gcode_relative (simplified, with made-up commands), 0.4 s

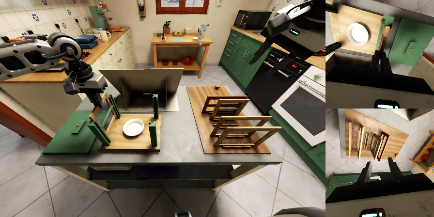R 408 -332 367, 36 -11 -93, 85 45 28, 46. L 462 219 207, 0 0 -100, 11 99 0, 7. Base. Head -5 46. Camera 121 -8 507, 70 -7 -71, -9 -100 0

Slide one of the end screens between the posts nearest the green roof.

T2 G91 G1 X0.4 Y0.9 Z-23.9 A0.0 B0.0 C0.0 S0.5
